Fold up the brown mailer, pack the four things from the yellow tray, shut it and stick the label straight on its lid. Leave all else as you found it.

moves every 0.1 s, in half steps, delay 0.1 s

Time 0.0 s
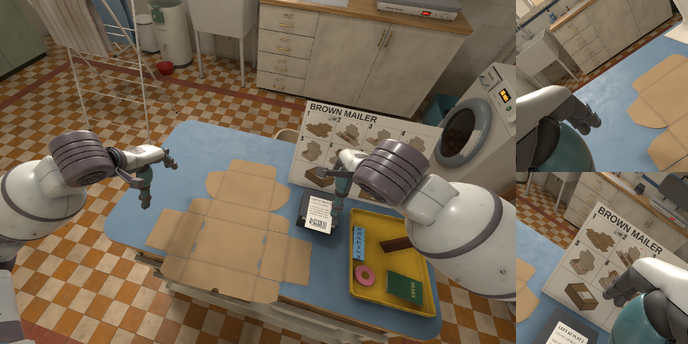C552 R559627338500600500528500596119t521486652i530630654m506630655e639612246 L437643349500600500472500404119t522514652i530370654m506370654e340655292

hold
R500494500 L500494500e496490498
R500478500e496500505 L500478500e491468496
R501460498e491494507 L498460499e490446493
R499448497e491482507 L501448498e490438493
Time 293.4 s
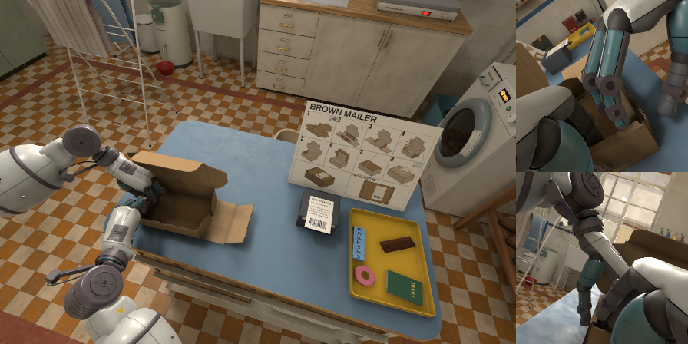C552 R417665332486582556519447583041t522528653i529590655m506588655e494673198 L419672353504600500402504520007t521456652i529430653m506428653e314634285

R497524503i501484497 Lt503485495i500506498m500503499
R495522502492500499500i501483497 Lt504478492i500510496m500505498
R494518504
R497514503492500499500 Li500510497m500505498
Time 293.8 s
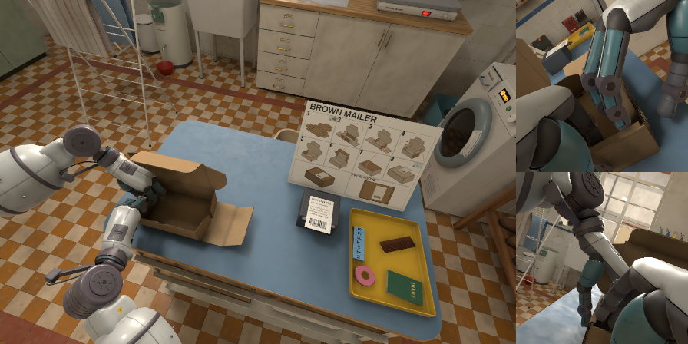C552 R417665332486582556519447583041t522528653i530589655m506588655e493673199 L419672353504600499402504520005t521455652i530431652m506429653e314634285

R497512501
R497510501
hold
hold
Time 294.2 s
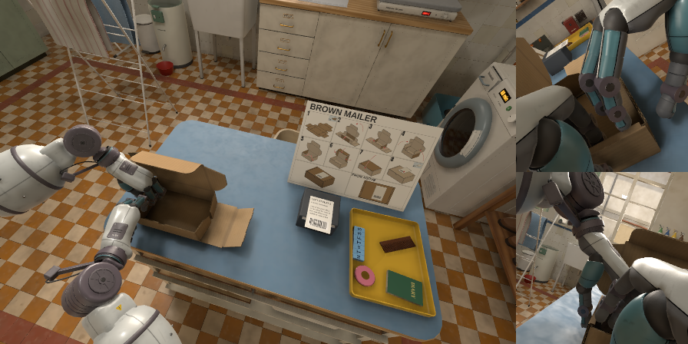C552 R417664333487583555519448583039t522528653i530586655m506588655e493673200 L419672353504600499402504520005t521455652i530431653m506429653e314634285

Ri500488497 Lt504478492i499510496m500506497
hold
Ri500489497
hold
Ri500490497 Lt504480494i500509497m500506498
R496518498 Lt503484495i500507498m500505498
R496520500i500491497 Lt503486496i500506498m500504498
R496524500e506498502 Lt503487496i500505498m500504498
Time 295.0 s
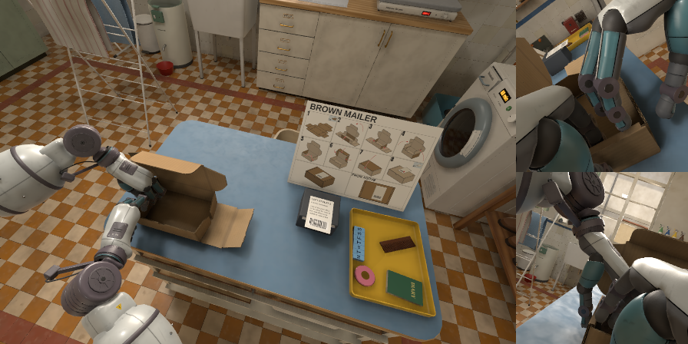C552 R417664333487583554519448583039t522528653i530586654m506588655e493673200 L419672353504600499402504520005t521455652i529431653m506429653e314634285

R497528501i500491498 Lt503488497i500504499
R499530502 Lt503489497i500503499
R499530502i499490499 Lm500503499
R500530504 Lt503489497i500503499
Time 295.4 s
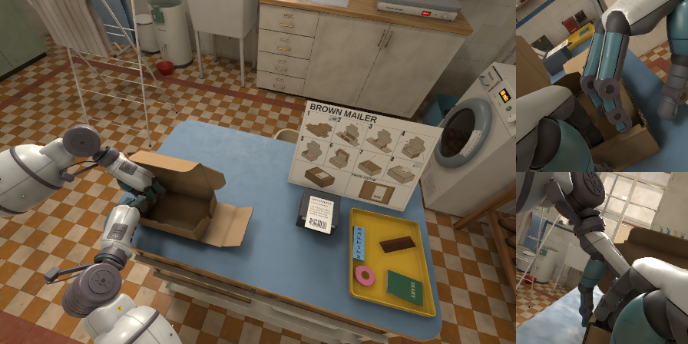C552 R417665332486582555519447583040t522528653i530588654m506588655e494672200 L419672353504600499402504520006t521456653i530431654m506429653e314634285

R500532504 Lt503490497i500502499
hold
hold
hold
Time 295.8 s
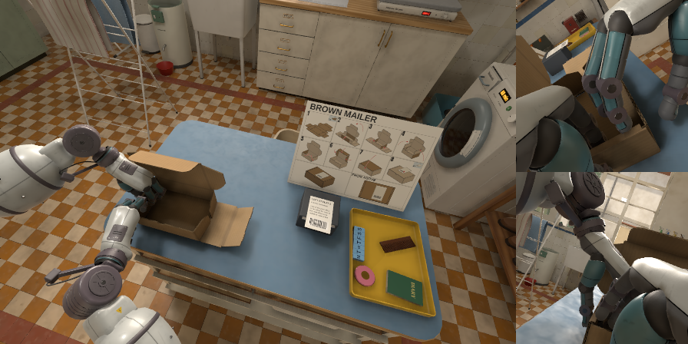C552 R417665332486582556519446582041t522528653i530589654m506588655e494673199 L419672353504600500402504520006t521456653i530431653m505429653e314634285

R502530505 Lt502492498i500502500
R505530504i499488499 Li500501500
R507532505 Lt502493498
R507532505i499487498
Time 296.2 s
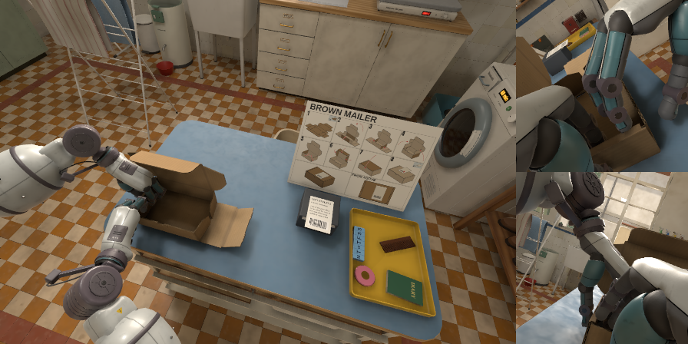C552 R417665332486581556519446582041t522528653i530589655m506588655e494673199 L419672353504600500402504520006t521456653i530430654m505428653e314634285

R507534505 Lt502494498
Lt502493498i500502499m501504498
Lm501505498
hold
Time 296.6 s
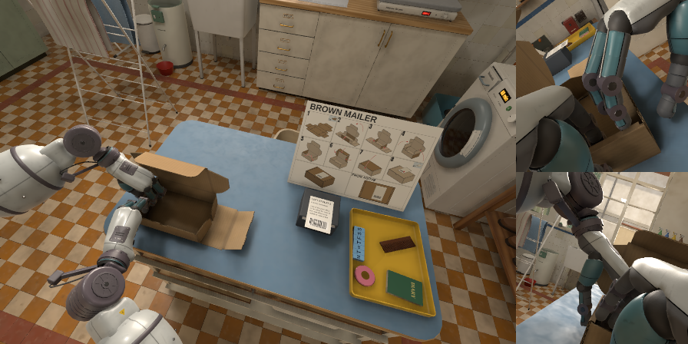C552 R418665332486581557519446582041t522528653i530589655m506588655e495673198 L419672352504600499402504520006t521455653i530430654m505428654e314634285

hold
R501524507 Lt501497499i500501500m500502499
R501516507 Lt500501500i500501500m500500499
R501506507 Li500499500m500499500
R500494504 Lt500501500
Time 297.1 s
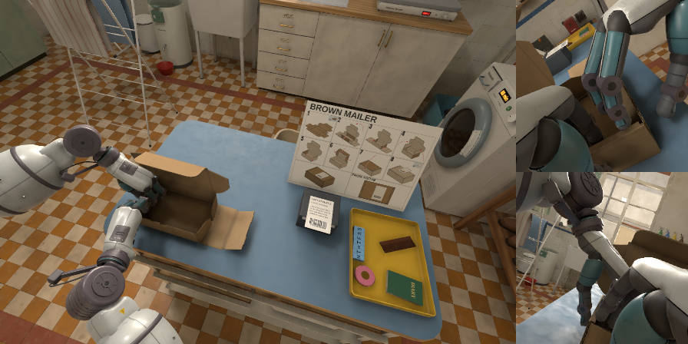C552 R418665332486582556519447582040t522528653i530588655m506588655e495673198 L419672352504600499402504520007t521455653i530429654m506427654e314634285

R498480499 Lt500501500i500499500m500499500
R498466495i500493498e504490521 Lt500501500i500499500m500499500
R498464495i501504500e506490522 Lt500505500i500495500m500495500
R500472496i501510502 Lt500507500i500492500m500493500
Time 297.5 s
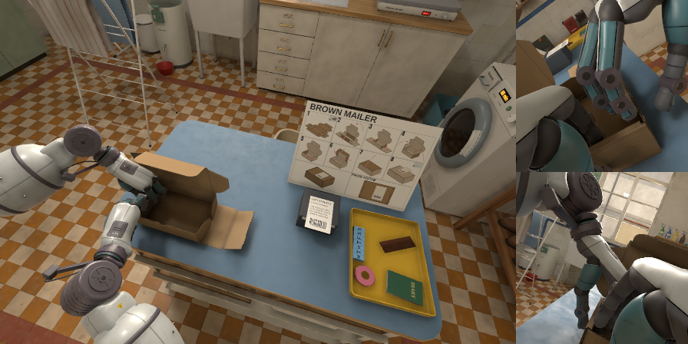C552 R418661332487583553519449584035t522528653i529577653m506588655e495672202 L419672353504600499402504520010t521457653i530428654m506425654e314634285

R499486497i500510502 Lt501507500m500495500
R500492500i500506501
R500498500
Li500499500
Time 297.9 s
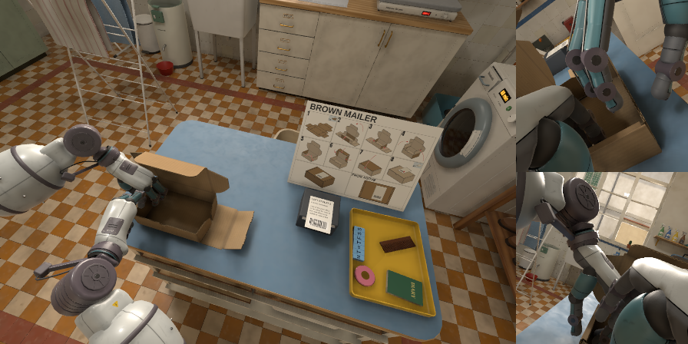C552 R418657331487584553519450584040t522528653i530587655m506588655e495671204 L419672353504600499402504520025t521465653i530420654m506419654e314634285

hold
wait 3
R498504499
hold
hold
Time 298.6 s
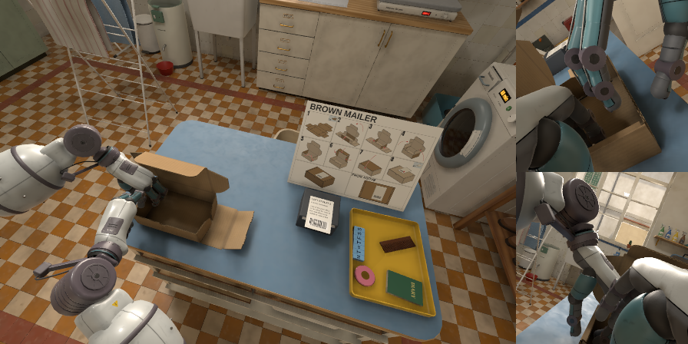C552 R418657331487584553519450584040t522528653i530588655m506588655e495671204 L419672353504600499402504520026t521465653i530419654m506419654e314634285

hold
R534496493496502500500t500504500i500497500m500496500 L500500500t500505500i500495500m500495500
R570490485494506499500t500506500i500495500m500495500e547486483 L500498500t500508500i500492500m500491500
R601484478491508500500m500494500e567478477 Lt500511500i500490500m500489500
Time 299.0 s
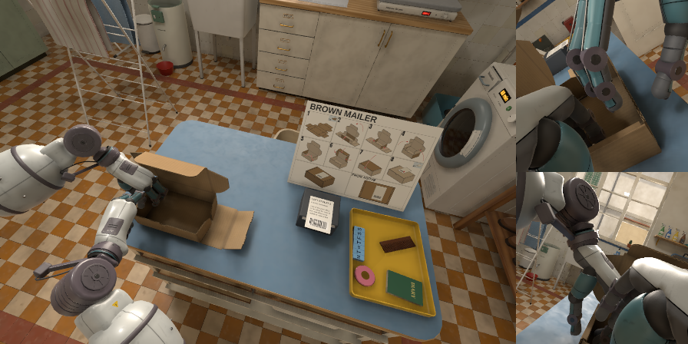C552 R420657331487584552519451585038t522529653i530587654m506588655e496671203 L419672353504600499402504520028t521466653i530418654m506418654e314634285

R613482475488508502500t500505500i500495500m500495500e575472474 L502494496500502500500i500492500
R621482478486508503500t500502499i500498499m500499499e582466472 L496478489499508497500
R623480483484506506500t500510498i500494499m500497499e586458472 L491452481501512494500
R625480493483502514500t500499500i500501500m500499500e591450472 L486422466511512485500
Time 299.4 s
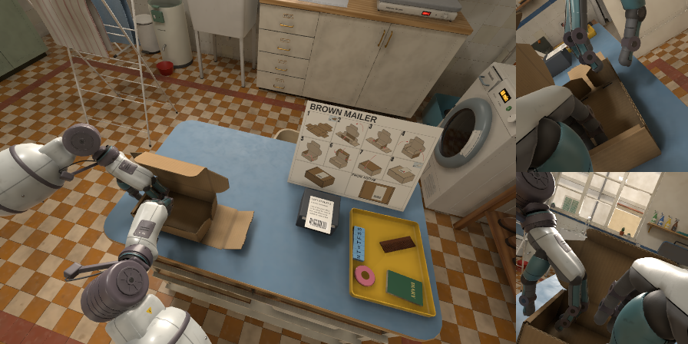C552 R442653326489588546524457587026t522535653i530581654m506581654e511665197 L419670352505600499403505522049t521476653i530407654m506407654e314634285

R627480503479496524500t500504500i500497500m500498500e594440473 L491406455520502480500
R627482514476494535500t500496501i500501501m500500501e593434477 L513426455526474485500
R620482526476492544500t500502500i500499500m500499500 L541462461526446490500
R593492538480492550500t499497500i500501500m500501500 L563494464522434494500
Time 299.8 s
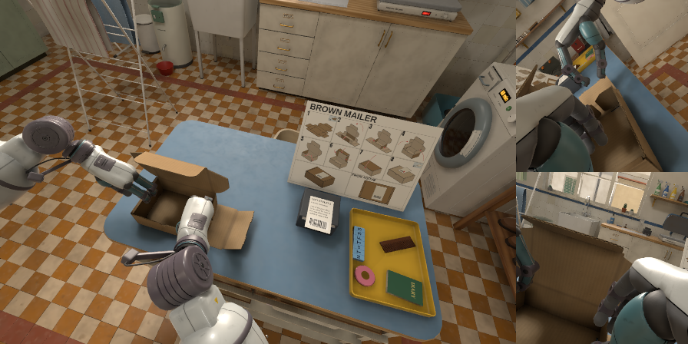C552 R467649325474591533528474592021t522539653i530579654m506580654e530653192 L418653345514598512403512521050t521477653i530407654m506407654e303632280

R561498546486494553500i500501500 L571506472518434495500
R534504543490496548500 L563544490498454499500e543538492
R518504538493498541500 L546588509478478506500e553524508
R509504526496500524500 L527606523468494508500
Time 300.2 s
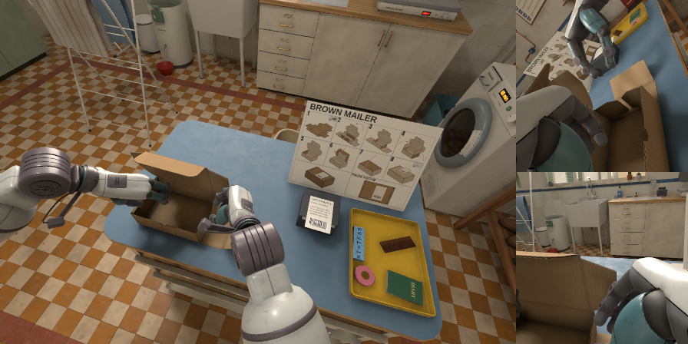C552 R480648332445581522529493595024t521536653i530580654m506580654e537648192 L430654339509596527402514484050t521477653i530407654m506407654e305640275

R503504512498500510500 L516602524468500508500
L506578520475500507500
L503556512482500505500
L501532507490500502500
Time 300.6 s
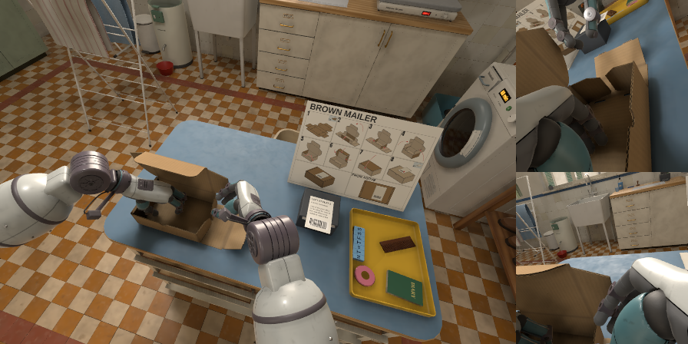C552 R481647336434572519528500596025t521536653i530580654m506581654e535648194 L435676344501600504403502477050t521477653i530407654m506407654e315643278

Lt500500501
Li500500501
Lt500499501
R500502504
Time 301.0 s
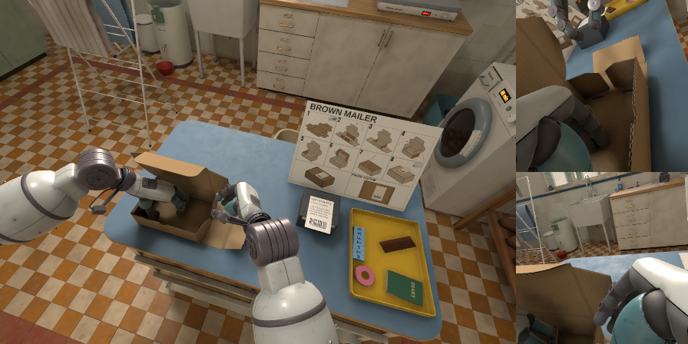C552 R481647335434572520529500596025t521536653i530580654m506581654e535648193 L435677344500600500403500477051t522478653i530407654m506407654e318642279

hold
Lt499498500
R501500507 Li499499500
hold
Lt499498500i499498500
Li500498501
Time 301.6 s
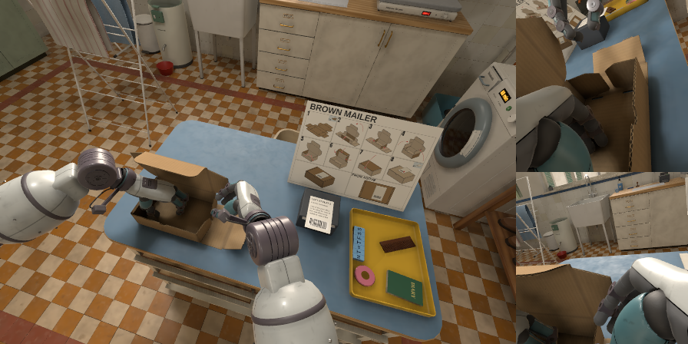C552 R481647336434572520529500596025t521536653i530580654m506581654e535648194 L435676344500600500403500477050t521478653i530407654m506407654e318642279

hold
R499502517 Lt499498500
R494498550
R494496574
R502498577 L499526502
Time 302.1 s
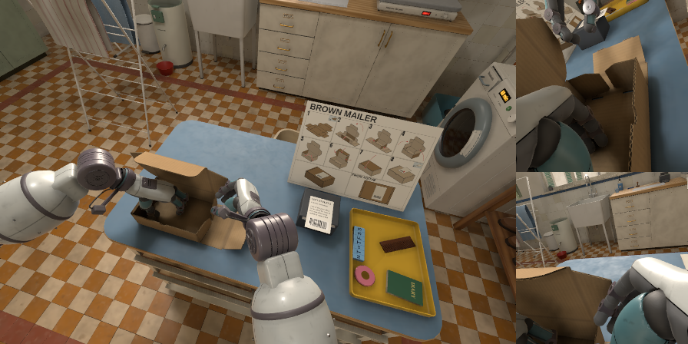C552 R481647337434572520529500596025t521535653i530580654m506581654e534648198 L435676344501600500403501477050t521478653i530407655m506407654e317642279

R508502558
R505500533 Lt499497500
R509502504
R522508479
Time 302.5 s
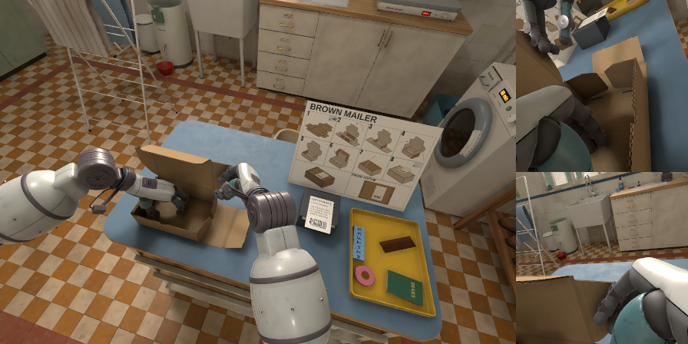C552 R481646351433572519528500596024t521535653i530580654m506579654e531646208 L435676344501600500403501477050t522478653i530407655m506407654e318642279

R541514457503496499500m500502501 Li500497500
R556518441511486494500
R559522440522472490500e553480423 Lt498497499
R550524454529460484500m500499500e548472440 Lt498497500
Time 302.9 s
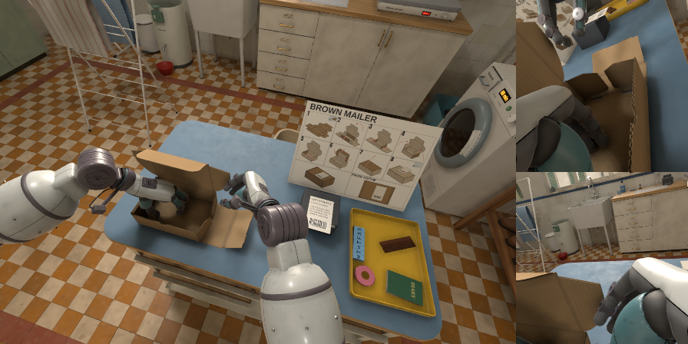C552 R486647344434573520527498596025t521536653i530580654m506581655e536646198 L435676344501600500403501477050t522477653i529407655m506407654e318642279

R542522468534452482500
R538520477537450481500 Li501497501
R536524477537448481500
R536524477537446479500
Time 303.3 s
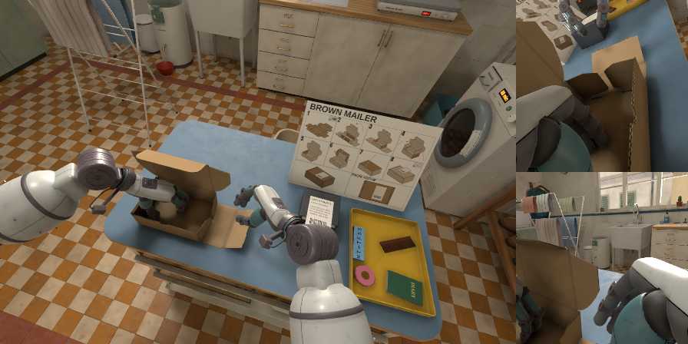C552 R497652334439577518493472596024t521536653i530580654m506580655e542642189 L435676344500600500403500477050t521477653i529407654m506407654e318642279

R534524478537442479500
R528530481537438479500
R518532488536436478500 Li501498500
R512534492532438477500 Lt498498499
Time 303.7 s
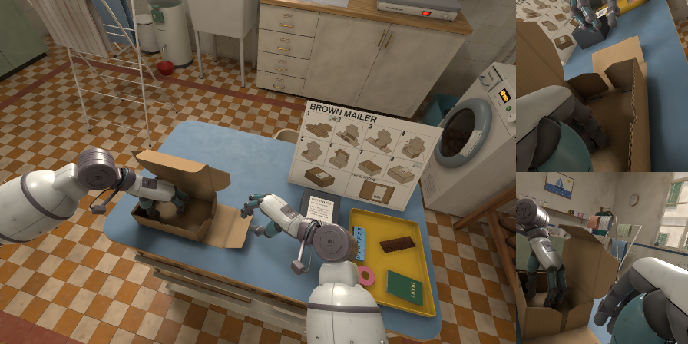C552 R504657328445582517452453574024t521536653i530580654m506580655e540644192 L435676344500600500403500476050t522477653i530407655m506407654e318642279

R509530493527442477500
R507528494521450481500
R506522496518458484500 Lt498497500i501497501
R504516500511472490500
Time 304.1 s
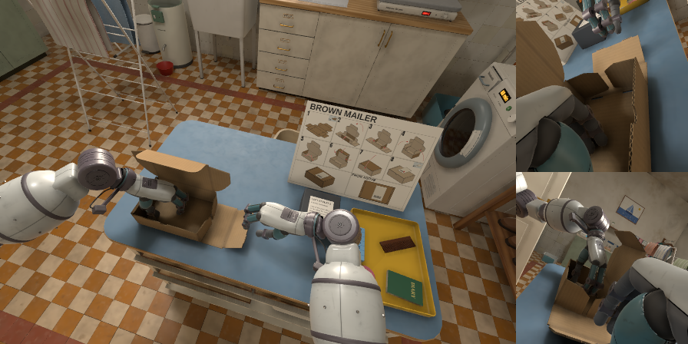C552 R507663326452587515422451538024t521536653i530580654m506580655e537642203 L435677344501600500403500476051t522478653i530407654m506407654e318642279

R504508502
R501504503
hold
Lt497497500
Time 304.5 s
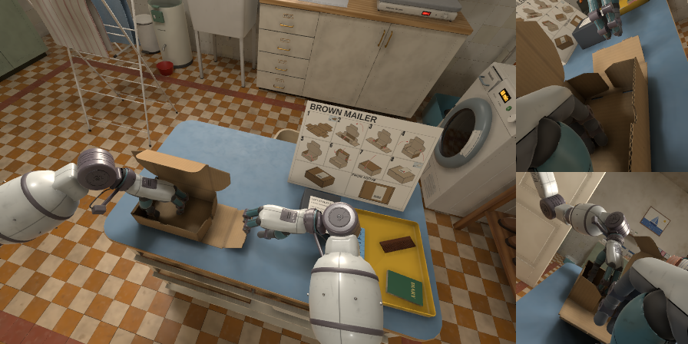C552 R507665325455588514416453526024t521536653i530580654m506580655e537640207 L435677344501600500403501476050t522478653i530407654m506407654e318642279

hold
hold
R501506503
hold
hold
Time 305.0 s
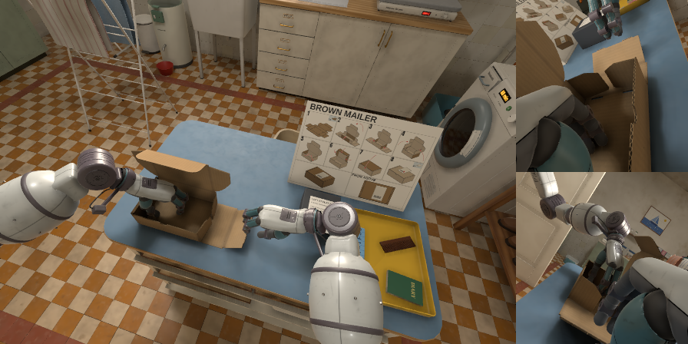C552 R507665325455588514416453526024t521536653i530580654m506580655e537640207 L435676344501600500403500476050t522477653i530407654m506407654e318642279

hold
R482524512500498500500
R464546522 Li500498501
R453550523
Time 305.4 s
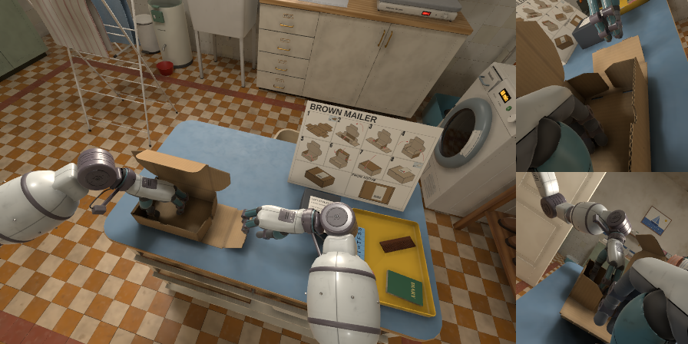C552 R505668326455588513415453525024t521536653i530580654m506580655e536641208 L435676344501600500403500476050t522477653i530407654m506407654e318642279

R462534518 Lt497497500
R476518509
hold
R501502503 Li501497501
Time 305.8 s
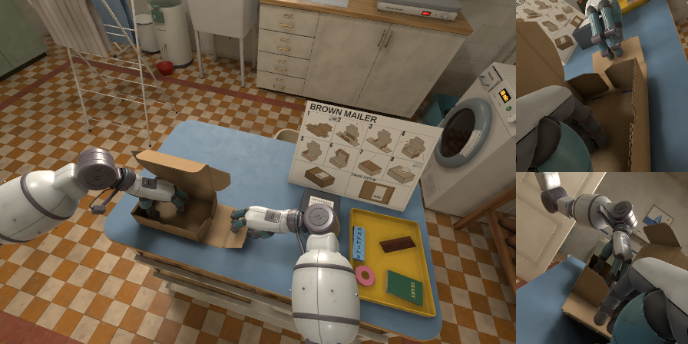C552 R498674329455588513415453525024t521536653i530580654m506580655e531644210 L435676344501600500403501476050t521477653i530407655m506407654e317642279

hold
Ri500499501m500498500
Rt500503501i500496501m500494500
Ri500494500 Li501497500
Rt500504500i500492499m500494499
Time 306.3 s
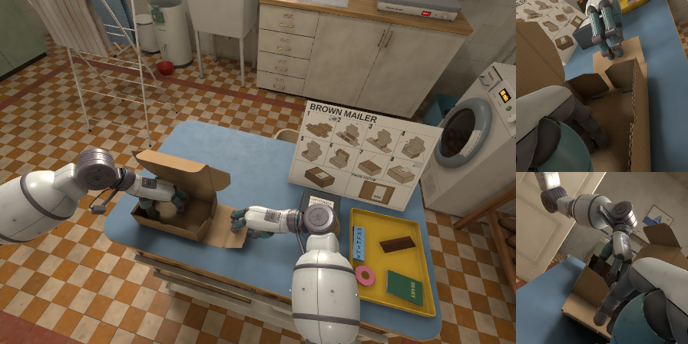C552 R498673329455588513415453525022t521536653i530579655m506577655e531644210 L435676344501600500403501476050t521477653i530407655m506407654e317642279

Rt500506500i500493500m500494500
Ri500494500m500495500
Rt500505500i500494500m500495500
Rt500501499i500498499m500499499
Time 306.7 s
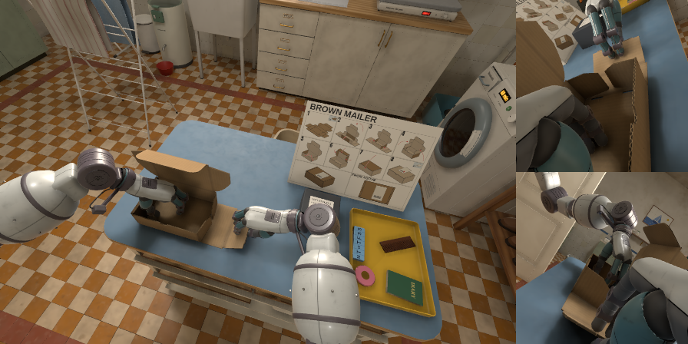C552 R498673329455588513415453525009t521541653i530571655m506571655e531644210 L435676344501600500403500476050t521477653i530407655m506407654e318642279

Rt501507498i500495498m500498498
Rt501512496i500493497m500496498
Rt502514496i500491497m500495498 Lt497497499
Rt501512496i499490496m500494497
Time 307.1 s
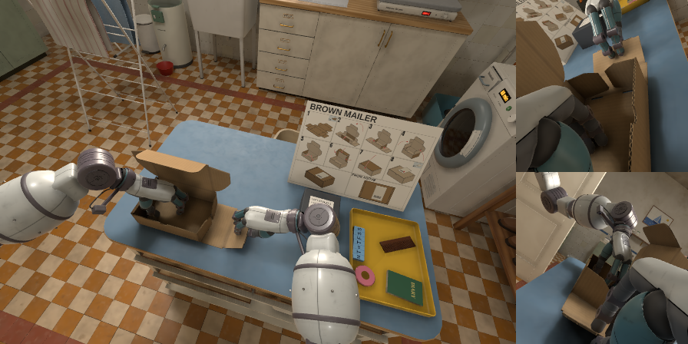C552 R498673329455588513415453525005t521544653i530569655m506570654e531644210 L435676344501600500403500476050t521477653i530407655m506407654e318642279

Rt501510497
hold
hold
R500498504501500498500
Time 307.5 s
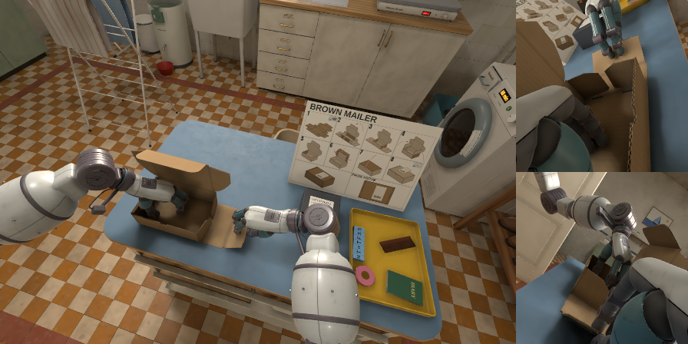C552 R498673329454588513416452525003t521546652i529569654m505570654e531644210 L435676344501600500403501476050t521477653i530406655m506407654e317643279

R498488506 Lt496497500
R491472507502500496500 Li500498500
R482458507502500490500
R464444513497502462500
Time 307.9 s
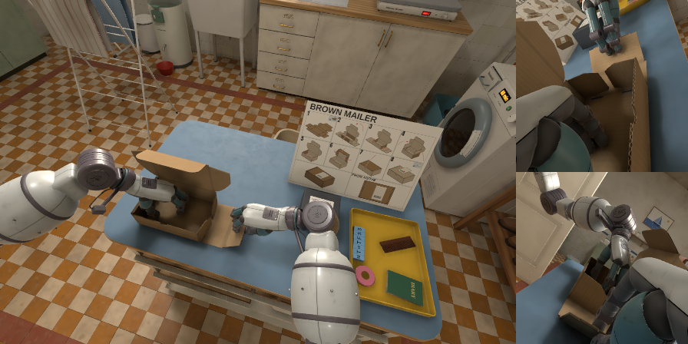C552 R496669329456588514415453524000t521547652i529567654m505568653e532644210 L435677344501600500403501476050t521477653i530407654m506407654e317643279

R446440518490504432500
R434438522491504435500e526434555 Li501497501
R430446522496502455500
R432460521503502477500 Lt497497500
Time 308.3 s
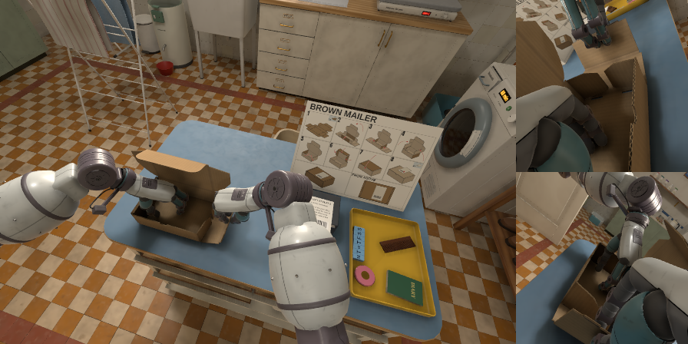C552 R486657332493599510404491528000t522547652i529566654m505567653e537634217 L435677344500600500403500476050t521477653i530406654m506407654e318642279

R435472520506500492500
R447484516507500499500
R454490515506500501500 Li501498501
R470498513504500500500
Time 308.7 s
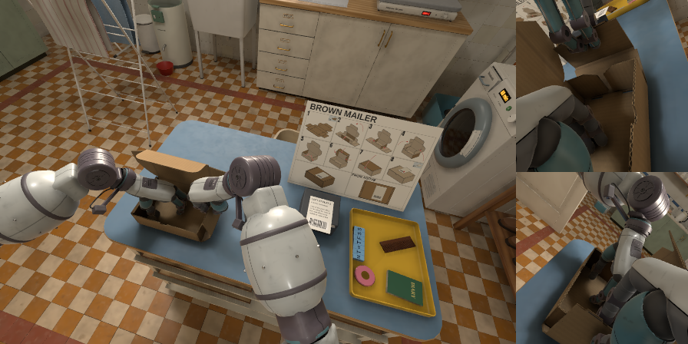C552 R475652335501599513404497528000t521547652i529566654m505568653e534632224 L435676344500600500403500476050t521477653i530407654m506407654e318642279

R481502509
R492504508502500501500
hold
hold
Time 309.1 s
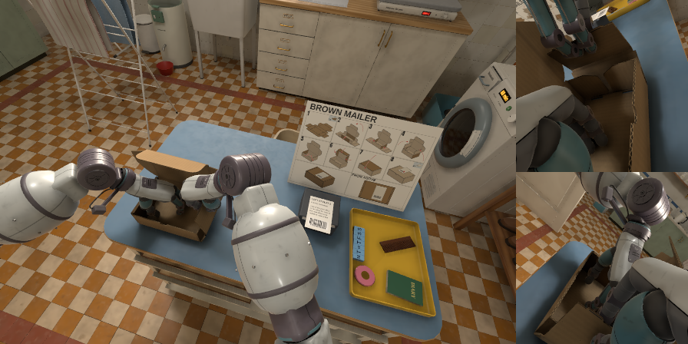C552 R470651336501599516404497528000t522547652i529566654m505568654e532633226 L435676344501600500403501476050t521477653i530407655m506407654e318643279

hold
R505506504t500505499i500497499m500498499
R507506505t500499500i500499500m500499500
R516508503i500501500m500501500
R527508499497498501500
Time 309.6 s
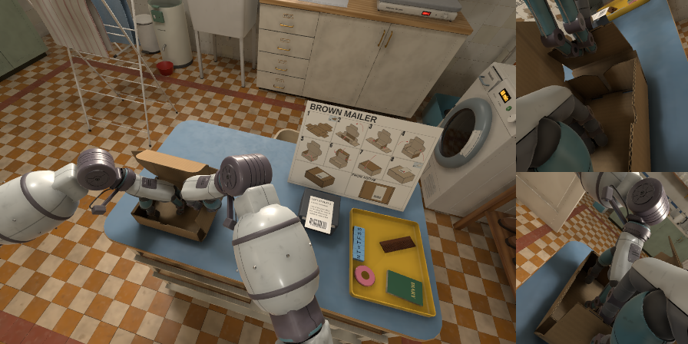C552 R471651336501599516404497528001t522547652i529567654m505569654e533633225 L435676344501600500403501476050t521477653i530407655m506407654e317643279

R539506495495498502500t500500499i500501500m500501500 Li501498500
R544502495495500502500t500499500i500501500m500502500
R547500492493500501500t500495500i500505500m500505500 Lt497498499
R550498491493500501500t500489501i500511500m500510500
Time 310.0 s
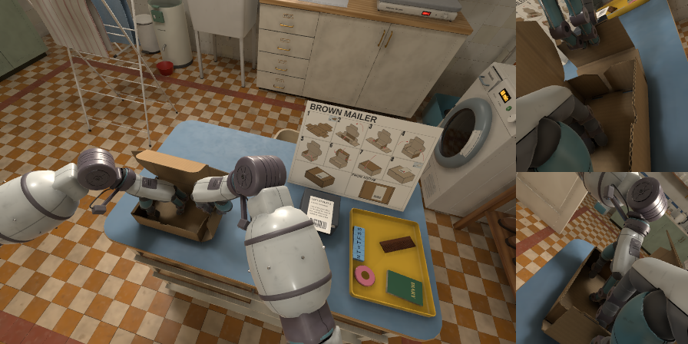C552 R479651334500599513404496527005t522544652i529568654m505571654e535632223 L435676344500600500403500476050t521477653i530407655m506407654e318642279

R550492491493500501500t500487501i500514501m500512501
R552486492494502504500t500489501i501513501m500511501
R563488495494506519500 Lt497497500
R576498496491510535500t500498500m501503500
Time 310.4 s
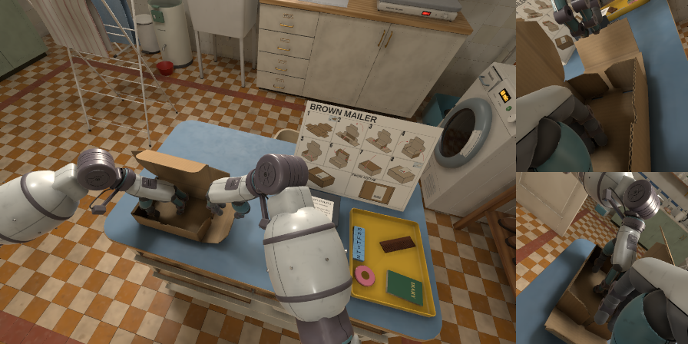C552 R487649332498600510404496528031t522532653i529582655m505583655e539629221 L435677344501600500403501476050t521478653i530407654m506407654e317643279

R582518492495508541500
R576536490502504540500
R561556489507500538500
R544564493510498537500
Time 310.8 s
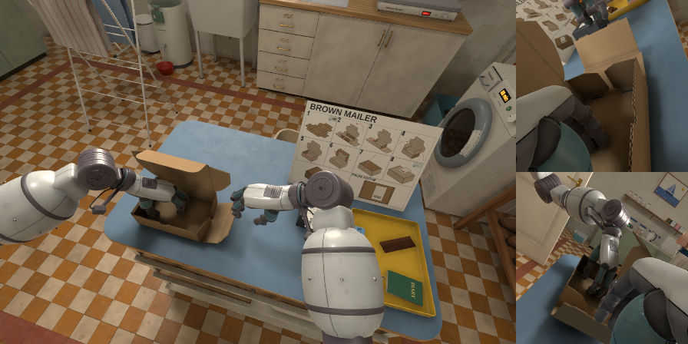C552 R503651329470595509411468532036t522530653i530586655m506586655e540633213 L435677344501600500403501476050t521478653i530407654m506407654e317643279

R520566498509496530500
R501560503508498523500
R493538506503498512500 Lt497497500
hold
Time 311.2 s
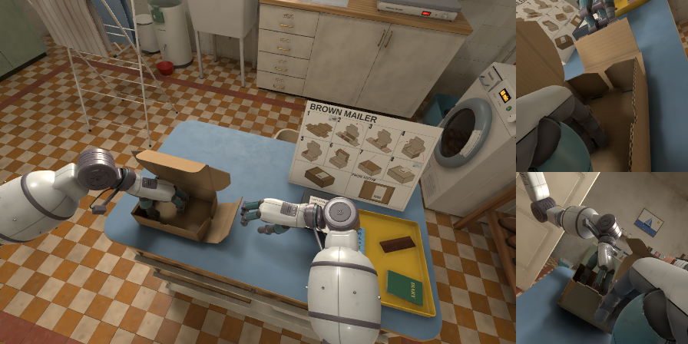C552 R506663328451586515419449527036t522530653i530586655m506586655e535641210 L435677344501600500403501476050t521477653i530407654m506407654e317643279

hold
hold
R482520505502498501500e496506500
R466534509503498503500e486514503
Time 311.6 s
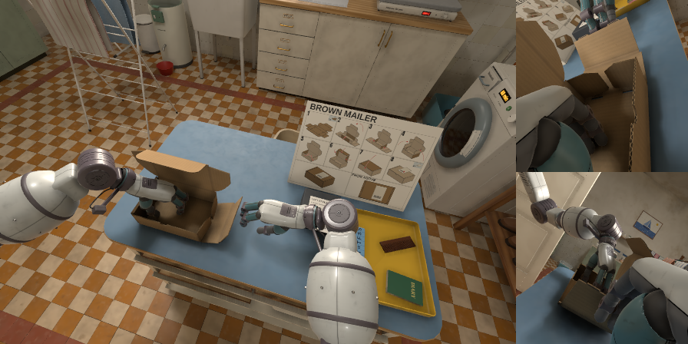C552 R506663329450586514419448527036t522530653i530586655m506586655e534641210 L435676344500600500403500476050t521477653i530407654m506407654e318642279

R458534512501498507500
R464518513502500510500
R467500512504500511500
R467486512503500512500
